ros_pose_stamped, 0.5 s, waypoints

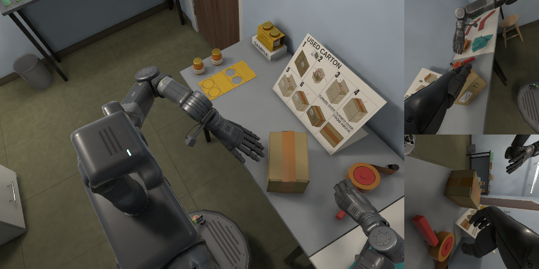R 541 -245 178, 70 23 -68, -31 95 0, 50, tips 15 14 125, 21 79 126, 4 80 126, -13 80 122, -28 82 110. L 304 89 261, -2 3 -100, -56 83 3, 30, tips 56 -104 75, 27 -144 97, 4 -153 102, -18 -145 97, -40 -123 85. Base. Camera 89 -280 1123, 17 48 -86, 83 -54 -14
right_pose: {position: {x: 0.5409, y: -0.2445, z: 0.1779}, orientation: {x: -0.142, y: 0.906, z: 0.063, w: 0.395}}
right_gripper: {position: 0.0502}
right_thumb: {thumb_x: 0.0154, thumb_y: 0.0141, thumb_z: 0.1246}
right_index: {index_x: 0.0208, index_y: 0.0789, index_z: 0.1258}
right_middle: {middle_x: 0.0039, middle_y: 0.0796, middle_z: 0.1257}
right_ring: {ring_x: -0.0127, ring_y: 0.0796, ring_z: 0.1217}
right_little: {little_x: -0.0279, little_y: 0.0823, little_z: 0.1096}
left_pose: {position: {x: 0.3044, y: 0.0894, z: 0.2614}, orientation: {x: 0.292, y: -0.956, z: -0.016, w: 0.004}}
left_gripper: {position: 0.0296}
left_thumb: {thumb_x: 0.0557, thumb_y: -0.1037, thumb_z: 0.0747}
left_index: {index_x: 0.0272, index_y: -0.1437, index_z: 0.0967}
left_middle: {middle_x: 0.0045, middle_y: -0.1530, middle_z: 0.1018}
left_ring: {ring_x: -0.0178, ring_y: -0.1448, ring_z: 0.0975}
left_little: {little_x: -0.0396, little_y: -0.1231, little_z: 0.0853}
base: {forward: 0.0000, left: 0.0000, turn_left: 0.000}

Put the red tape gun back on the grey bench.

right_pose: {position: {x: 0.5387, y: -0.2457, z: 0.1777}, orientation: {x: -0.142, y: 0.906, z: 0.064, w: 0.394}}
right_gripper: {position: 0.0501}
right_thumb: {thumb_x: 0.0154, thumb_y: 0.0142, thumb_z: 0.1247}
right_index: {index_x: 0.0207, index_y: 0.0789, index_z: 0.1259}
right_ring: {ring_x: -0.0127, ring_y: 0.0797, ring_z: 0.1217}
right_little: {little_x: -0.0278, little_y: 0.0823, little_z: 0.1096}
left_pose: {position: {x: 0.3045, y: 0.0908, z: 0.2617}, orientation: {x: 0.292, y: -0.956, z: -0.017, w: 0.004}}
left_thumb: {thumb_x: 0.0557, thumb_y: -0.1038, thumb_z: 0.0748}
left_index: {index_x: 0.0271, index_y: -0.1437, index_z: 0.0968}
left_middle: {middle_x: 0.0044, middle_y: -0.1532, middle_z: 0.1015}
left_ring: {ring_x: -0.0175, ring_y: -0.1448, ring_z: 0.0975}
left_little: {little_x: -0.0396, little_y: -0.1234, little_z: 0.0855}
base: {forward: 0.0001, left: 0.0001, turn_left: 0.000}
